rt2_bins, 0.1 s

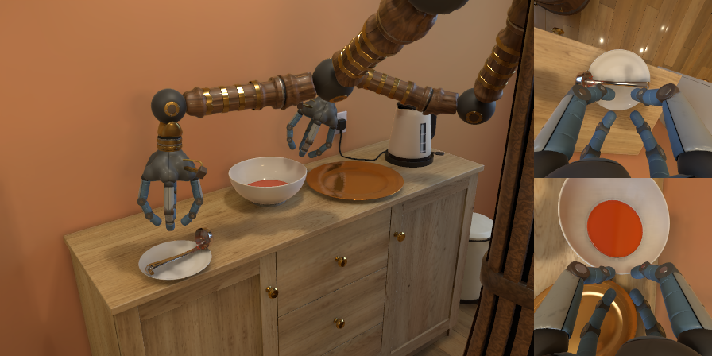R 694 -56 943, 26 35 -90, 68 -72 -9, 46, tips 0 -33 179, 33 0 179, 0 33 179, -33 0 179. L 609 510 932, -4 12 -99, -81 58 10, 46, tips 0 33 179, 33 0 179, 0 -33 179, -33 0 179. Camera -401 1090 1526, 68 -61 -40, -68 -73 -3

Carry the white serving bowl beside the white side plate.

0 128 128 128 128 128 128 195 128 128 128 128 128 128 128 128 128 128 128 128 131 119 129 124 128 140 195 128 128 128 128 128 128 128 128 128 128 128 128
